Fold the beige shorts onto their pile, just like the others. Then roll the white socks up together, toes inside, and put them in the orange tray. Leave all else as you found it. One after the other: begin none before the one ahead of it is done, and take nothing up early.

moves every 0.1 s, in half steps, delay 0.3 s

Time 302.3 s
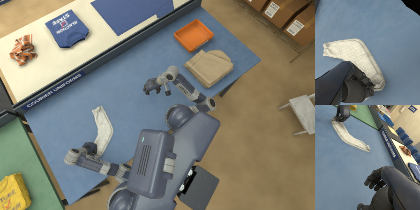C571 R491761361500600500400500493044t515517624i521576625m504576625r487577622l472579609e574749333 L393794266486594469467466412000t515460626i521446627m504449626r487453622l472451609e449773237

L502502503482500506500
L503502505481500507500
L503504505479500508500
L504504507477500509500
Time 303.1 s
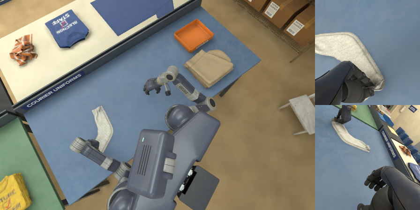C571 R491761361500600500400500493044t515517624i521576625m504576625r487577622l472579609e574749333 L393794268477580444472439426000t515460626i521446627m504449626r487453622l472451609e449772239

L509504520469500511500
L508502521473500509500
L509502523479500508500
L510500522489500504500
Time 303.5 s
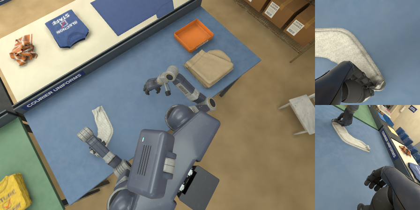C571 R491761361500600500400500493044t515517624i521576625m504576625r487577622l472579609e574749333 L395795271471563428478422441000t515460626i521446627m504449626r487453622l472451609e448770243

L510500522497500502500
L510500522
L510498522
L509498523
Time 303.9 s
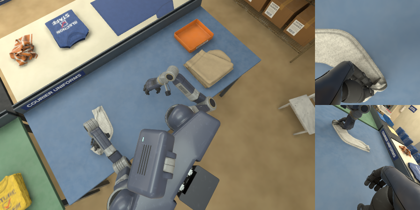C571 R491761361500600500400500493044t515517624i521576625m504576625r487577622l472579609e574749333 L396795275469554422481416449000t515460626i521446627m504449626r487453622l472451609e447768246

L509500523
L508500518
L506498515
L506496510t501482493i499510496m501504497r500497500l500497500
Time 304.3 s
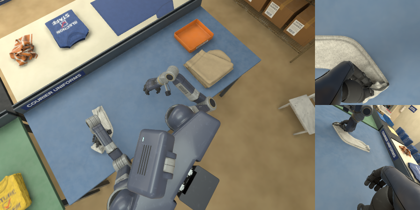C571 R491761361500600500400500493044t515517624i521576625m504576625r487577622l472579609e574749333 L399795281469554422481416450000t515460626i521446627m504449626r487453622l472451609e447765250

L503494505t501492497i499505498m500500499r500495500l500495500
L501492502t500507499i500491500m500489500r500486500l499483501
L502490503t500501499i500500499m500497500r500494500l500495500
L504492507t500510498i500491498m500489499r500493499l501491500
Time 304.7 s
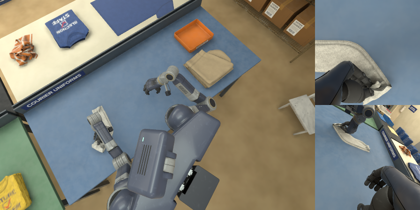C571 R491761361500600500400500493044t515517624i521576625m504576625r487577622l472579609e574749333 L400794284469554422481416449000t515460625i521446627m504448626r487451622l472449609e447764252

L507494512t500503500i500498499m500498500r500498500l501499499
L508496518t500508500i500492500m500492500r500491500l500493500
L510496522t500504500i500496500m500497500r500494500l500495500
L511496523t500505500i500495500m500495500r500493500l500493500
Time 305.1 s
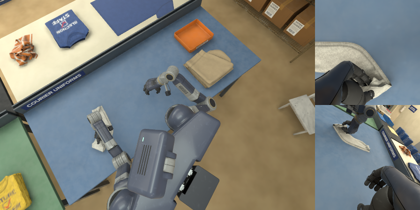C571 R491761361500600500400500493044t515517624i521576625m504576625r487577622l472579609e574749333 L401793286469554422481416449012t515467624i521440625m504439625r487442621l472439609e447763253

L510494524r500497500l501496500
L508490521508500498500t500505500i500495500m500495500r500495500l500495500e506490515
L505486513518500494500e509498507
L505480509523500491500t500506500i500494500m500494500r500494500l500494500
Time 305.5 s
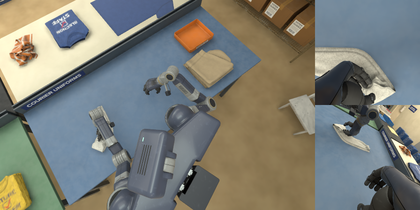C571 R491761361500600500400500493044t515517624i521576625m504576625r487577622l472579609e574749333 L403792292469554422481416449022t515472624i521434625m504434626r487434621l472432609e447760257

L505480504524500490500i500497500m500497500r500497500l500496500
L501480497527500491500t500506500i500494500m500494500r500494500l500494500
L498480492529500490500t500504500i500497500m500497500r500497500l500497500
L496482486531500489500t500507500i500494500m500493500r500494500l500494500
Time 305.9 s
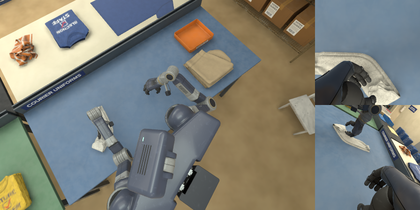C571 R491761361500600500400500493044t515517624i521576625m504576625r487577622l472579609e574749333 L404789295472565430477424439032t515476624i521429625m504429625r487429621l472427609e448760257

L493482481532500488500t500504500i500497500m500497500r500497500l500497500
L492484475532500488500t500507500i500493500m500493500r500493500l500494500
L491488473532500488500t500503500i500497500m500497500r500497500l500497500
L491492473534500487500t500507500i500493500m500493500r500493500l500493500
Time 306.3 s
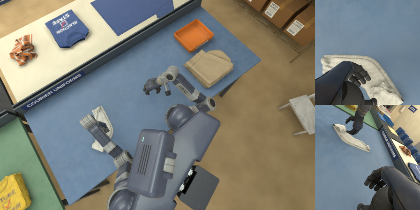C571 R491761361500600500400500493044t515517624i521576625m504576625r487577622l472579609e574749333 L404786294478581446471442424044t515483624i521424625m504423626r487423621l472421610e449763254

L492496475532498488500t500503500i500497500m500497500r500497500l500497500
L492500475530498487500t500507500i500493500m500493500r500493500l500494499
L492502475531500489500t500503500i500497500m500498500r500497500l501498500
L493506476529500490500t500507500i500493500m500493500r500493500l501496499
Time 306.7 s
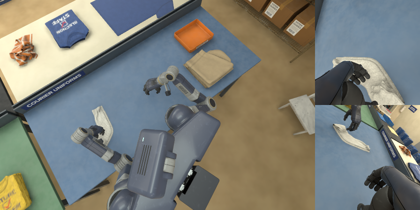C571 R491761361500600500400500493044t515517624i521576625m504576625r487577622l472579609e574749333 L402784289487595472467469411058t515490624i521417625m504416626r487416622l472414610e450767248

L494508478524500490500t500503500i500497500m500497500r500497500
L495508480521500492500t500507500i500493500m500493500r500493500l500494498
L496508481518500494500
L497504488510500497500
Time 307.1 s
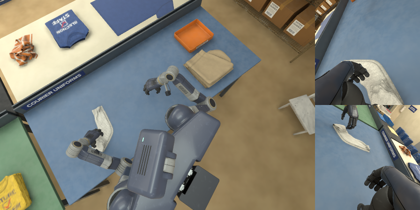C571 R491761361500600500400500493044t515517624i521576625m504576625r487577622l472579609e574749333 L400785286494599490465489407068t515495624i521411625m504411626r487411622l473411609e451770244

L499500494503500498500
hold
hold
L496510481503500498500t501495500i500505500m500504500r500504500l500504502
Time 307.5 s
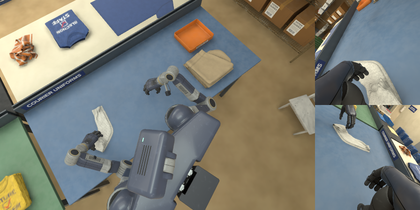C571 R491761361500600500400500493044t515517624i521576625m504576625r487577622l472579609e574749333 L400786284498600501465500406079t514500624i521406625m504406626r487406622l473406607e451771241

L491522466508500498500m500505500r500505500l500505502e503506489
L490530464510500497500t500495500i500505500r500505500
L493534476511500496500t500495500i500505500m500505500r500505500l500504501
L495536484511500496500t500498500i500502500m500501500r500504500
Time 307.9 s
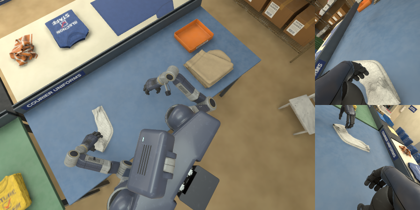C571 R491762361500600500400500493044t515517624i521576625m504576625r487577622l472579609e574749333 L399788281499600503465502406075t515498624i521408625m504408626r487407622l473407608e451771241

L498534489510500497500t500493500i500504500m500502499r500504500
L498528492508500498500t500498500i500502500m500501500
L499520494506500499500t500494500i500504500m500503500r500503500l500502500
L501512497504500500500t500499500i500501500m501500500r500504500l500504500
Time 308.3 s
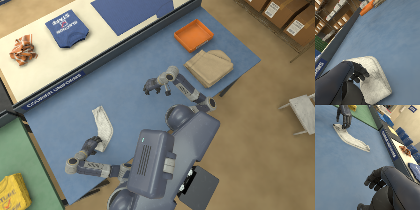C571 R491761361500600500400500493044t515517624i521576625m504576625r487577622l472579609e574749333 L398796277502599511465511407065t515493624i521413625m504412626r487413622l473413609e453773237

L501504497503500498500t500495500i500503500m500501500r500505500l500505500
L501500497503500498500t500498500i500504500m500503500r500503500l500501500
L501500497506500499500t500496500i500505500m500509500r500505500l500504500
L500500496506500499500t500496500i500505500m500511500r500505500
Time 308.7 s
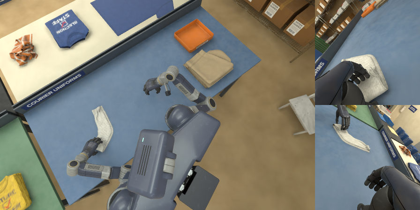C571 R491761361500600500400500493044t515517624i521576625m504576625r487577622l472579609e574749333 L397799277504599515465516408058t515488624i521416625m504414625r487418622l473417610e454774235

L500500496505500497500t500492500i500508500m500512500r500505500l500507500
L500500496508500498500t500498500i500502500m500499500r500504500
L500500496510500497500t500492499i500505499m500500499r500505500l500505500
L499500494513500495500t501487498i500507499m500502499r500506500l500505500
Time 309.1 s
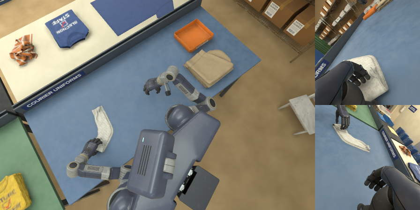C571 R491761361500600500400500493044t515517624i521576625m504576625r487577622l472579609e574749333 L397799277505598519465519408047t515484624i521422625m504423625r487423622l473420610e454774235

L499502494513500495500t501486497i499508499
L499502494513500495500t501489498i499506500m500504500r500503500l500503500
L500500496512500497500t500493499i500505500m500504500r500504500l500504500
L500498496508500498500t500495500i500505500m500504500r500504500l500504500
